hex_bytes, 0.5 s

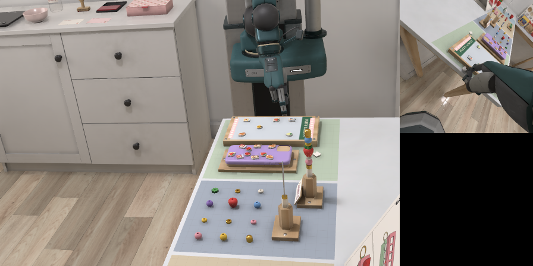R 142 708 1486, 13 97 23, -18 25 -95, 0, tips 32 79 94, 29 110 122, 6 40 64. Camera 733, -6 46 88, 99 12 0

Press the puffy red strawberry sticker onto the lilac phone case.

8FB8128107F58467EAFFF800800800800800800800800800
